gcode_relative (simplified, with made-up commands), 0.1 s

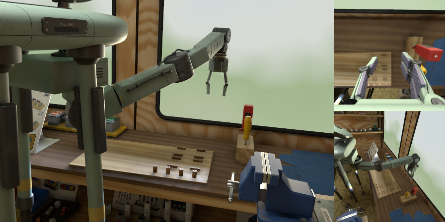R 856 -188 277, 0 0 -100, 30 -95 0, 60. Base. Camera -487 -716 529, 84 49 -24, 51 -86 4

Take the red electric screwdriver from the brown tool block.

M100 (base) 5.9 -18.6 0.0
